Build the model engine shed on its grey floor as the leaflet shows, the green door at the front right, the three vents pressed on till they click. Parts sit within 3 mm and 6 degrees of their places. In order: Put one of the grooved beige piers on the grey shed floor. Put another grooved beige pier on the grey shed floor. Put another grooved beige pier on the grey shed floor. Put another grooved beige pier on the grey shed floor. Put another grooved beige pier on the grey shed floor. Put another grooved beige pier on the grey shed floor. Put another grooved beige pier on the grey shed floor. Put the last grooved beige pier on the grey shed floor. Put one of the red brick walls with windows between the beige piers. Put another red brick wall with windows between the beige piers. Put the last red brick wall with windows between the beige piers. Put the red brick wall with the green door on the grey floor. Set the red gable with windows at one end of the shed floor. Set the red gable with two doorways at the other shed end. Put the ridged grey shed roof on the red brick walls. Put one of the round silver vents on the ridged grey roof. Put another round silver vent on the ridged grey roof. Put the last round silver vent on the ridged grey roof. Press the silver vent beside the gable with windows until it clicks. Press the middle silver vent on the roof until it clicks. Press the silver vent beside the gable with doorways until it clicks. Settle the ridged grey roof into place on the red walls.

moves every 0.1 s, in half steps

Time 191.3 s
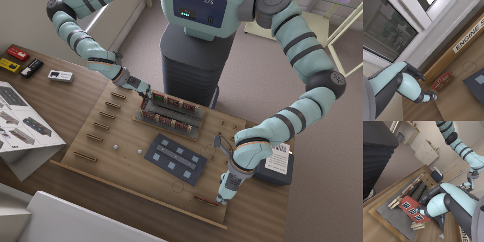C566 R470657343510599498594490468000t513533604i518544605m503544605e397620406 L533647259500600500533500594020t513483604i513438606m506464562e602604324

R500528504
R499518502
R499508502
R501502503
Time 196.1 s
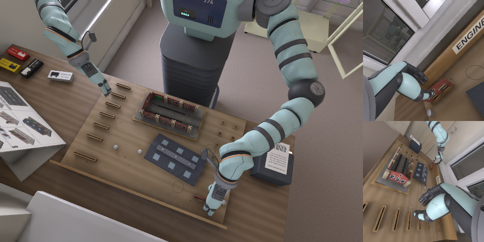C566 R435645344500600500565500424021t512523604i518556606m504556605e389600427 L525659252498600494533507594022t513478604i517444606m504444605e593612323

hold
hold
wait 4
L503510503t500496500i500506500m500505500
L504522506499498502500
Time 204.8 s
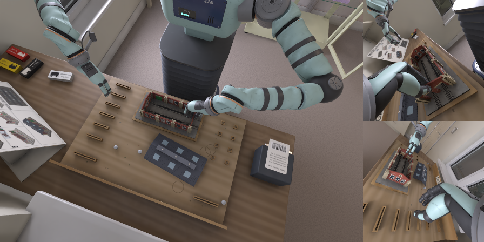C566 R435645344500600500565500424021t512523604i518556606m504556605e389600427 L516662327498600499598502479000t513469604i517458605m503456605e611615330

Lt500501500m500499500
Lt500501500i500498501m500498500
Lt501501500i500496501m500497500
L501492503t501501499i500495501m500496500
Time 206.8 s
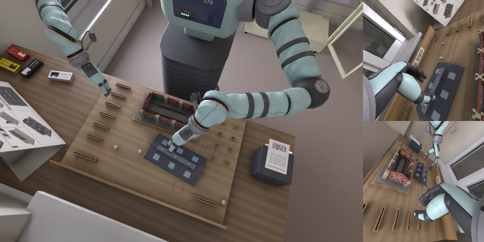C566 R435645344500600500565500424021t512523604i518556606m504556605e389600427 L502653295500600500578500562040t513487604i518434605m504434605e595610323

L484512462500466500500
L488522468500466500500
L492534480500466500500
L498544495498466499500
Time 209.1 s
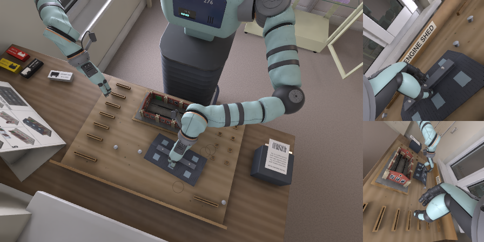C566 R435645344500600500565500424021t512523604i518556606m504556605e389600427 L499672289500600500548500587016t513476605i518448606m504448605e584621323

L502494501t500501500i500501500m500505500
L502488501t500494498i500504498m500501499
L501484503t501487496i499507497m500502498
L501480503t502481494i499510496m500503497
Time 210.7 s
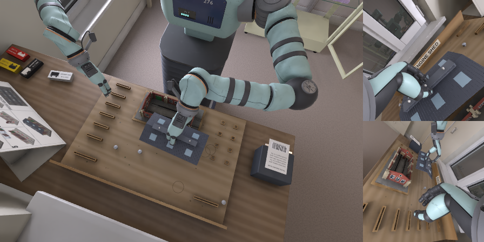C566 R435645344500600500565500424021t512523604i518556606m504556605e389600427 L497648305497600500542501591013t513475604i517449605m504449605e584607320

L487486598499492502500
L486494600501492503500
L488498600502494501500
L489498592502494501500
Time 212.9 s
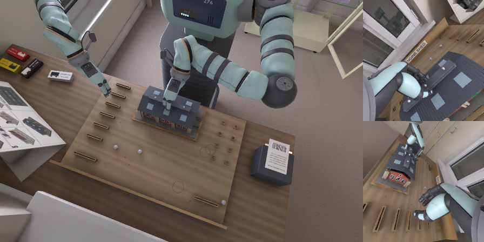C566 R435645344500600500565500424021t512523604i518556606m504556605e389600427 L493653335496600500534501594013t512475604i517449605m503449605e568605320

L502508501
L501512503
L503514503
L504512501
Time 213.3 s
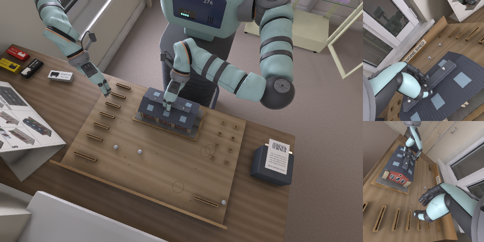C566 R435645344500600500565500424021t512523604i518556606m504556605e389600427 L493656335495600500534501594013t512475604i517449605m503449605e568607320

L504508501
L502504501
hold
L501498503
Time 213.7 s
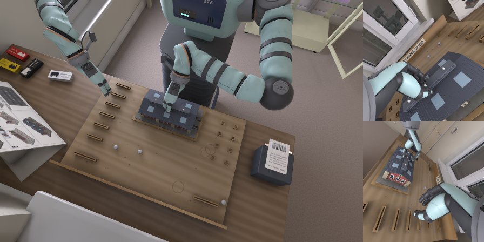C566 R435645344500600500565500424021t512523604i518556606m504556605e389600427 L493658335495600500534501594013t512475604i517449605m503449605e568608320

hold
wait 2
Lt500492498i500505499m500502499
L504496501t500499500i500501500m500501500
Lt500501500i500499500m500499500
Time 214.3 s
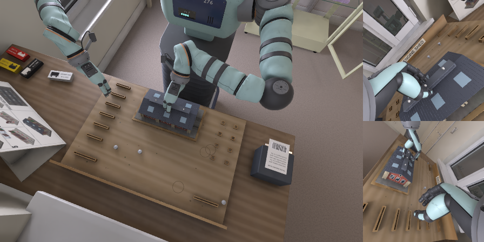C566 R435645344500600500565500424021t512523604i518556606m504556605e389600427 L493658335496600500534501594015t512476605i517448605m503448605e568608320

Lt500502500i500499500m500498500
Lt500502500i500498500m500497500
L502492501t500502500i500497500m500497500
L502470501t500508500i500491500m500491500
L501448503t500509500i500489500m500490500
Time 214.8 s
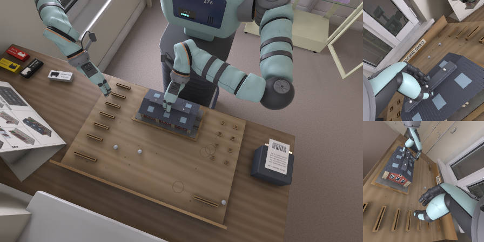C566 R435645344500600500565500424021t512523604i518556606m504556605e389600427 L493655335495600500534501594023t512479605i517444605m503443605e568606320

L503442503
L503448503
L502468501m500498500
L502488501
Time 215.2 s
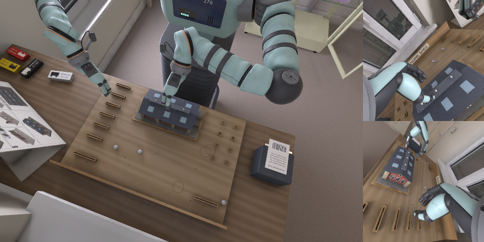C566 R435645344500600500565500424021t512523604i518556606m504556605e389600427 L493645335495600500534501594038t512486605i517435605m503435605e568598319

hold
hold
Li500499500
Lt501503501i500496501m500504499
Lt500510501i498488501m500517490
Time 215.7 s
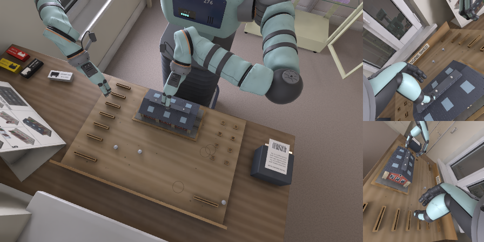C566 R435645344500600500565500424021t512523604i518556606m504556605e389600427 L493645335496600500534501594041t512488605i517433606m503437604e567598319

Lt500518500i496482500m501524476
Lt500520498i496481497m502523465
Lt500515498m502513471
hold
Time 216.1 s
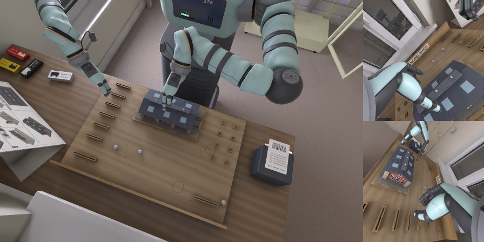C566 R435645344500600500565500424021t512523604i518556606m504556605e389600427 L493645335496600500534501594057t512508604i513415605m505463569e567598319

Lm500502494
Lm500500495
hold
Lt500498501i499500500
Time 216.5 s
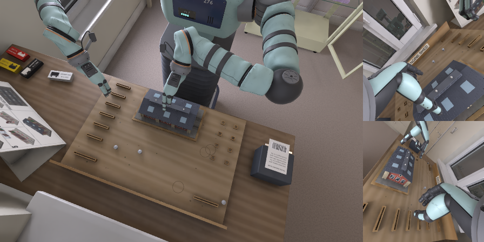C566 R435645344500600500565500424021t512523604i518556606m504556605e389600427 L493645335496600500534501594058t512510603i513415605m505463563e567598319

L507488494t500490501i499506500
L513478481500498500500t501485501i500511500
L527480461500496500500t500489501i500511500e541504498
L541488436498494499500t500492499i500510499e564518500
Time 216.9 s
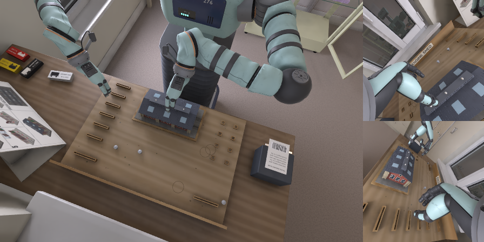C566 R435645344500600500565500424021t512523604i518556606m504556605e389600427 L497642328496600500532501595039t513497606i513426605m505463562e573597319

L550496418498494499500t500496499i500511500
L554498413498494499500t500492499i500512500
L554498413498494499500t500490500i500505500
L552496413497492501500t500490500i500504500
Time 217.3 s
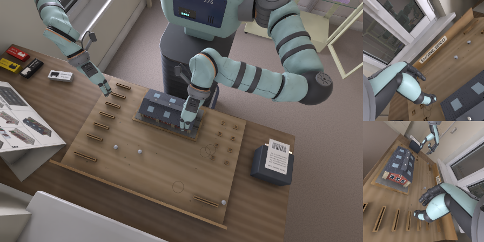C566 R435645344500600500565500424021t512523604i518556606m504556605e389600427 L508642308496600499528502596025t513488605i513437605m505463562e589601321

L554498413496492500500t500501500i500503500
L554498413496494499500t501497500i501510499m500500499
L554496413498494499500t500497500i500501500m499500500
L552496413498492499500t500494499i500503499m500500499
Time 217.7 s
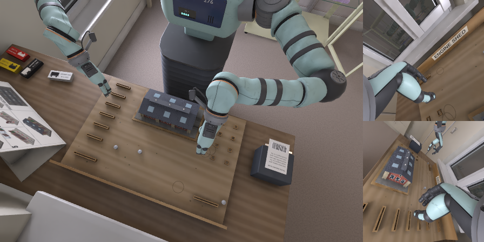C566 R435645344500600500565500424021t512523604i518556606m504556605e389600427 L520642289497600498523503597019t513485605i513442605m505463562e600602324

L552498413496492499500t501488498i501507498m500500498
L551498414496494499500t500498500i500498500m500500501
L553496415496494499500m500500501
L554496413496492500500
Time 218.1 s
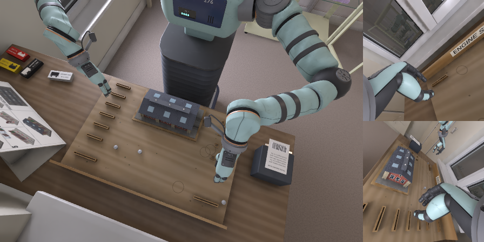C566 R435645344500600500565500424021t512523604i518556606m504556605e389600427 L531642269498600496518504598016t513480604i513441605m505464562e604603325

L551506414497492501500
L547518419498494499500
L537544435496494499500
L526572458496494499500
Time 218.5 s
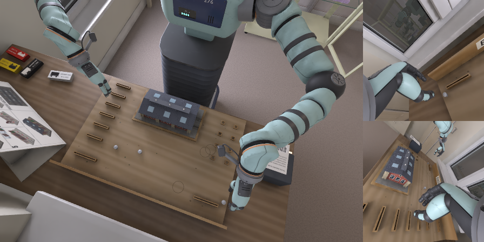C566 R435645344500600500565500424021t512523604i518556606m504556605e389600427 L541649252499600495513505599017t513481605i513440605m505463562e603606325

L512588479496494499500
L504594495496492500500
L499584504497494501500
L499564504
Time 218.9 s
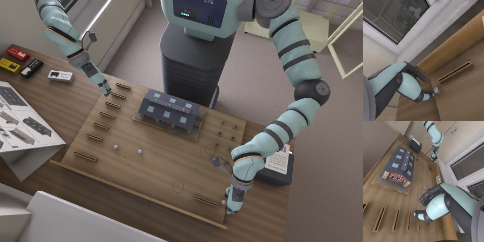C566 R435645344500600500565500424021t512523604i518556606m504556605e389600427 L542669250499600494509506599017t513481605i513440605m505463562e601616326

L499538504498498499500
hold
hold
hold
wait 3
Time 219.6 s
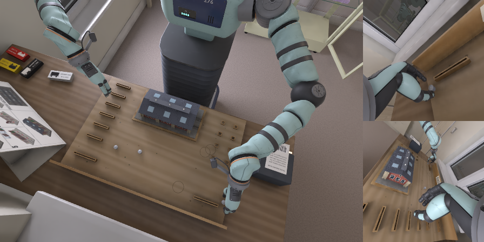C566 R435645344500600500565500424021t512523604i518556606m504556605e389600427 L542672250500600493508507599017t513481605i513440605m505463562e600619326

L502506501t500496500i500502500
L503514499t500494500i500503500
L502514501
L500510500t500495500i500504500
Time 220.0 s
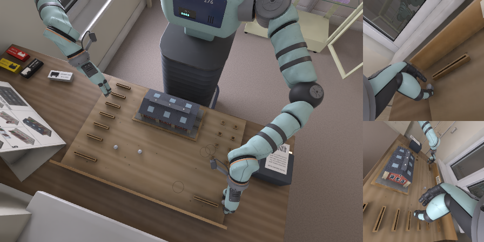C566 R435645344500600500565500424021t512523604i518556606m504556605e389600427 L542675250500600493508507599011t513477605i513442605m505463562e599620327

Lt500496500
L501498503t499496500i499503500
Lt500495500i500504500
Lt500495500
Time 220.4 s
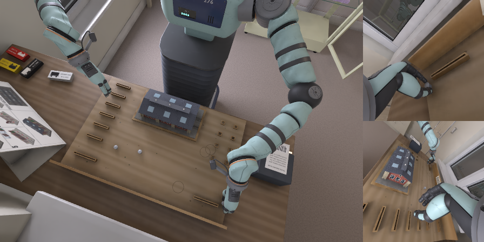C566 R435645344500600500565500424021t512523604i518556606m504556605e389600427 L542676250500600493508507599005t513472605i513446605m505463562e599621327

Lt500495500i500504500
Lt500497499i500502499
L501492503t500496498i500504499m500500498
L501490503m500500497
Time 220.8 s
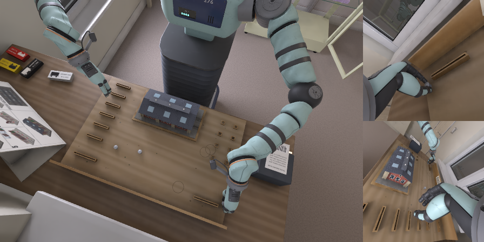C566 R435645344500600500565500424021t512523604i518556606m504556605e389600427 L542676250500600493508507599003t513470605i513447605m505463562e599620327

L501486503t501494499i501506499
L501484503m500500497
L502488501
hold
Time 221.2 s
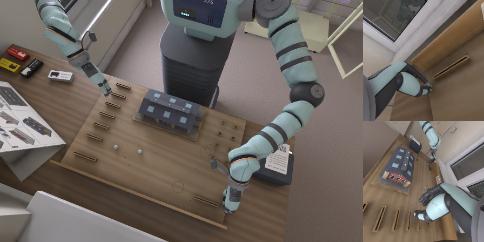C566 R435645344500600500565500424021t512523604i518556606m504556605e389600427 L542673250499600493508507599003t513470605i513447605m505463558e599619326

hold
hold
hold
L500466504502502501500e502480494
L498432506502504501500e509462493
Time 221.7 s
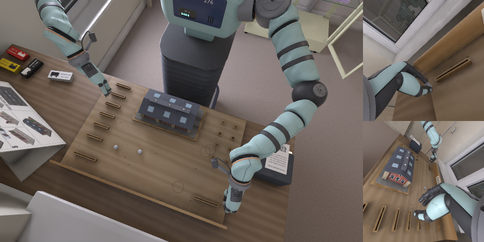C566 R435645344500600500565500424021t512523604i518556606m504556605e389600427 L542669250499600494509506599002t513470605i513447606m505463558e600618326

L494408517500506500500
L487402536500506500500
L478414560500508500500
L468434580500508500500
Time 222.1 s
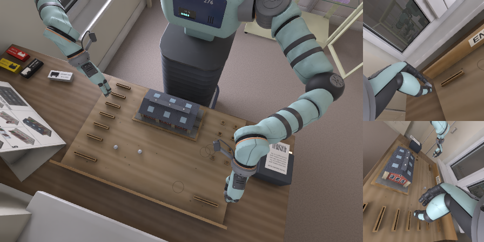C566 R435645344500600500565500424021t512523604i518556606m504556605e389600427 L538650260499600493514507599002t513470605i513447606m505463558e605608326

L461460594503508499500
L456482601503508499500
L455492603502508501500
L455496605502508501500
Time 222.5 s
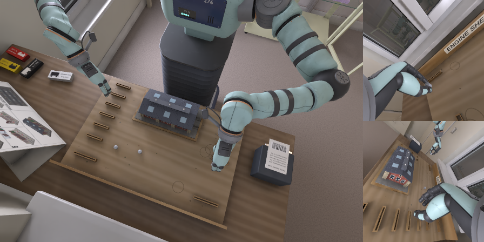C566 R435645344500600500565500424021t512523604i518556606m504556605e389600427 L528646281499600493520507598002t513470605i513447606m505463558e607606326

L456498607502508501500
L456498607503508499500
L455498605503508499500
L455498605502508501500e453494483
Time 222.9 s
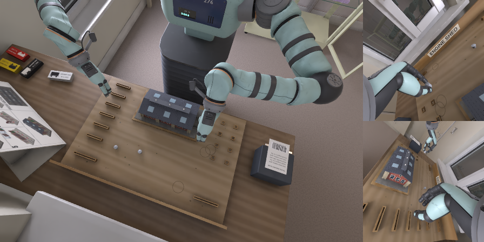C566 R435645344500600500565500424021t512523604i518556606m504556605e389600427 L518647304499600494526507596002t513470605i513447606m505463558e601606324

L456500607502508501500
L457498605503508499500
L459498598503506499500
L464500585502506501500
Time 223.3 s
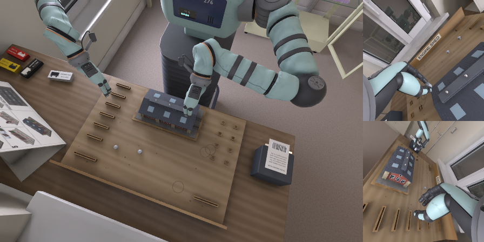C566 R435645344500600500565500424021t512523604i518556606m504556605e389600427 L509647326498600494531506595002t513470605i513447606m505463558e587603320

L477510556502506501500
L490520528
L498518512
L503510503
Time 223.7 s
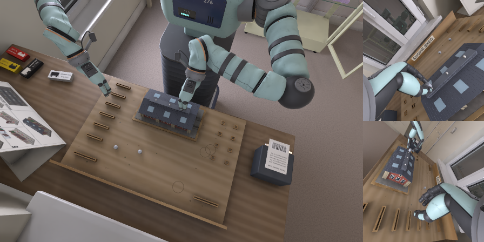C566 R435645344500600500565500424021t512523604i518556606m504556605e389600427 L506651331498600495533505594002t513470605i513447606m505463558e580605320

L504504501
hold
hold
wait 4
L503498499
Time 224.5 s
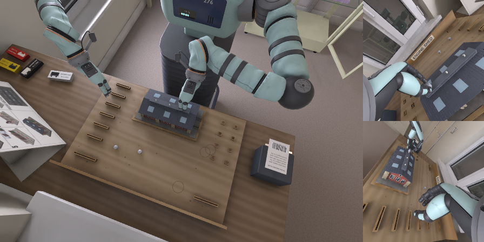C566 R435645344500600500565500424021t512523604i518556606m504556605e389600427 L506651331498600495533505594002t513470605i513447606m505463558e580606320

L505498498500502500500
hold
L504500501
L501502503
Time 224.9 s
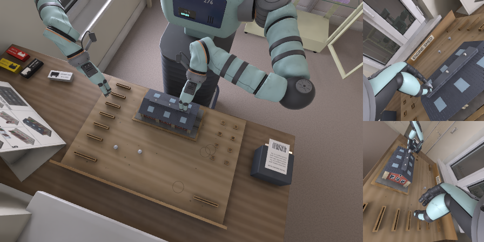C566 R435645344500600500565500424021t512523604i518556606m504556605e389600427 L507652331498600495534505594002t513470605i513447606m505463558e581606320

L501502503
L501504503
L502504501
hold
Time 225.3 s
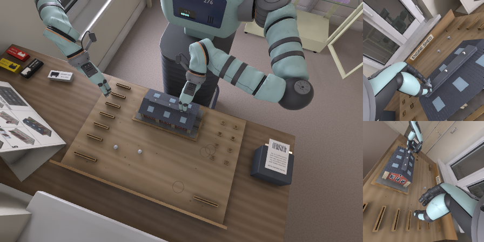C566 R435645344500600500565500424021t512523604i518556606m504556605e389600427 L506653331498600495534505594002t513470605i513447606m505463558e581608320

L504498501
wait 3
Rt500498500i500502500
Rt500492502i499510502m500493495
Rt500481501i497521501m501484481
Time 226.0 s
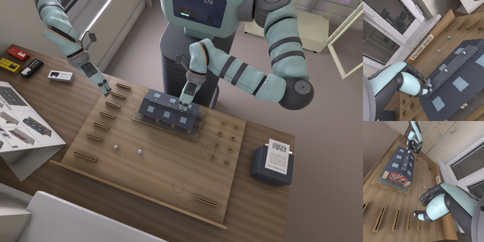C566 R435645344500600500565500424022t512522604i518558606m504556605e389600427 L507653331498600495534505594002t513470605i513447606m505463558e581608320

Rt501473500i496526499m501482469
Rt501475497i498523496m500489467
Rt500483497i497515496m500495477
Ri498506498m501500489
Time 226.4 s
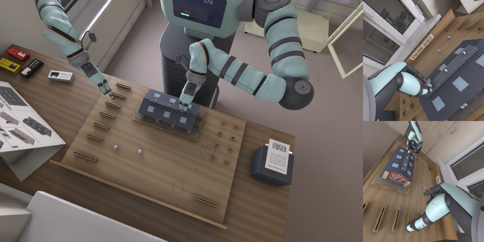C566 R435645344500600500565500424056t513493604i515586605m505537568e389600427 L507653331498600495534505594002t513470605i513447606m505463558e581608320

Rm501499495
hold
Rm500499498
Rt501502501i500499500 Lm500500499
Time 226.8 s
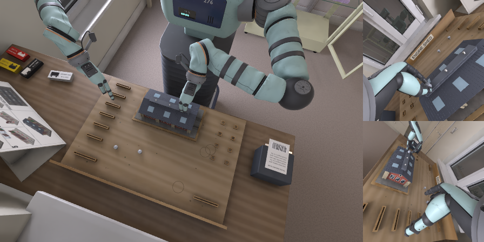C566 R435645344500600500565500424061t512490603i513589604m505537563e389600427 L507653331498600495534505594002t513470605i513447606m505463558e581608320

R507490494500506500500t500511501i499494501 Lt500497499i500502499
R513478481500514500500t500516501i499489501 L501496503t500501500i500499500m500500501
R527478463497520501500i500485501 Lm500500501
R541488441497528501500t500511500i500487500 L502496501t500502500i500499500
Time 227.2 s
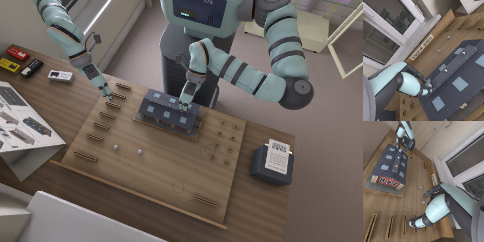C566 R439642338500600499556500417039t513505604i513575605m505536563e389600422 L506653331498600495534505594004t513471605i513446606m505463558e581607320

R549496426498534499500t500512500i500488500 Lt500502500i500498500
R553496420496534499500t500512500i500488500 L502496501t500503500i500497500
R555496420496534500500t500504500i500497500 L503478503499502502500t500511500i500491500m500500502
R555496422496536500500t501506499i501494499m500500498 L503452503501508503500i500494500
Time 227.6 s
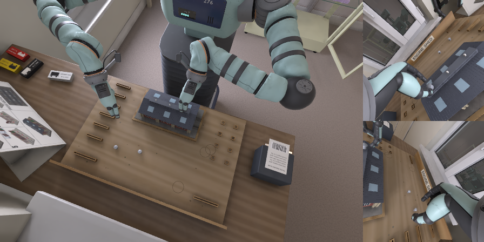C566 R450642320500600498532498405023t512515605i513565605m505536562e395604403 L507650331498600495535505594013t513478605i513440606m505463559e581606320

R553496421496536500500t500501500i500496500m501500500 L514444497505512504500t500507499i499497500m500501503
R553498421496536500500t500503500m500500501 L532454488506516507500m500500503
R552508423496536500500t500502500i500497500m500500501 L559472479510522508500i500501500e617516529
R551524427496534500500t501508499i501492499m500500498 L587490468514528509500
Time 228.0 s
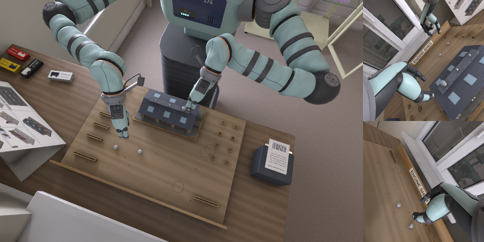C566 R461644302499600497505497400018t513518604i513560605m505536563e408606384 L516642327492600503548501588018t513482604i513439606m505464562e597604323

R540548444496534500500t500501500i500498500m500500499 L599498462511530511500
R525572467496536500500i500502500m500500501 L601498463510532512500
R512586485496536500500m500500501 L599498464511532511500
R503592499496534499500 L592496464511532511500
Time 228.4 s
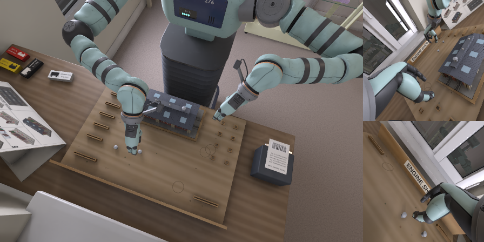C566 R466660295498600495479494402017t513519604i513560605m505536562e419614375 L538642319486598514567499574018t513482604i513439606m505463562e630599343

R499582504498528499500 L572502471509526510500
R497564503498520499500t500499500 L546514481504518508500
R499540502498512499500 L523514489502510505500
R499514502 L508506496501504503500
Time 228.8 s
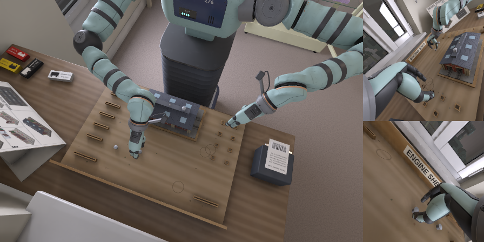C566 R466672295498600494466494406018t513518604i513561605m505536562e424623375 L547645315482596520575500566018t513482604i513439606m505463562e638592353

hold
hold
R499496504
hold
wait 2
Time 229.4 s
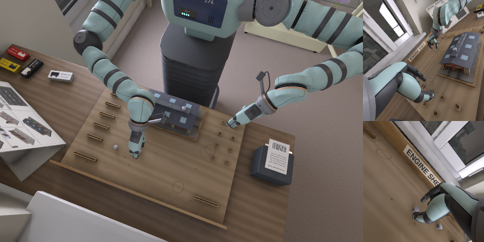C566 R466672295498600494466494406018t513518604i513561605m505536562e424623375 L547645315482597519576501565018t513482604i513439606m505463562e638592353

hold
R497496503 L496496505
L496498505
hold
hold
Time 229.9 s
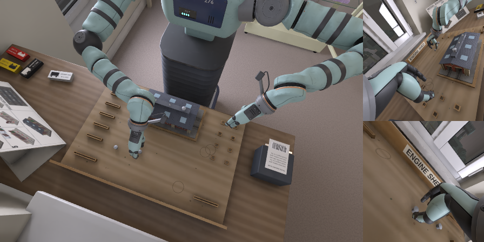C566 R465672295498600494466494406018t513518604i513561605m505536562e423623375 L547645315483597519576501565018t513482604i513439606m505463562e638592353

hold
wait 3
R497506503t500505500i500497500
R497512503499498502500
R499512502i500496500
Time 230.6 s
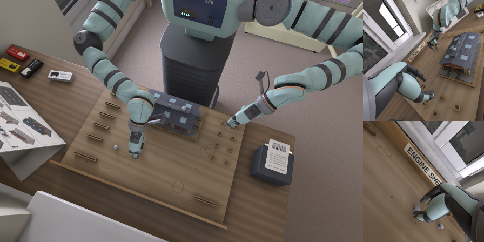C566 R465674295497600494467493406013t513522604i513558605m505536562e424624376 L547645315483597519576501565018t513482604i513439606m505463562e638592353

R499510502t500504500i500497500
Rt500504500i500497500
R499500504i500497500
Rt500503500i500497500
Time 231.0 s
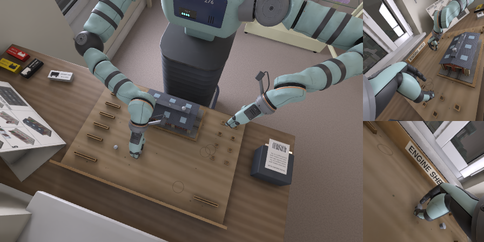C566 R465676295497600494467493406007t513526604i513555605m505536562e424625376 L547645315483597519576501565018t513482604i513439606m505463562e638592353

Rt500504500i500497500
R499496502i500497500
Rt500504500i500496500
R499494502t499500500i499500500
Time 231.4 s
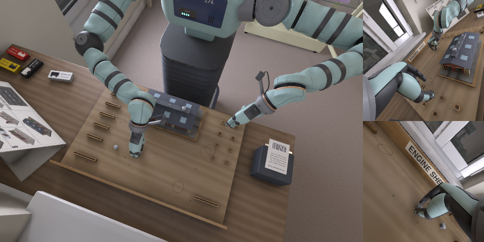C566 R465676295497600494467493406004t513528605i513553605m505536562e424625376 L547645315483597519576501565018t513482604i513439606m505463562e638592353

R499490502t500504499i500496499m500500499
R499486502m500500497
R499484504t501506499i501495499e497488497
R499488504t500505499m500500497
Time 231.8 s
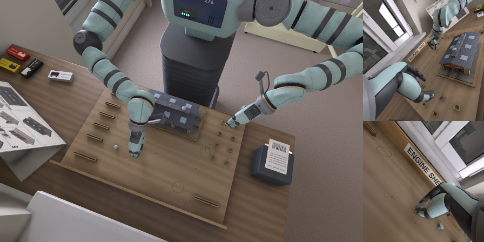C566 R465674295497600494467493406003t513529605i513552605m505536560e423623376 L547645315483597519576501565018t513482604i513439606m505463562e638592353

Rm500500497
R499496502
hold
hold
R499466504498500499500
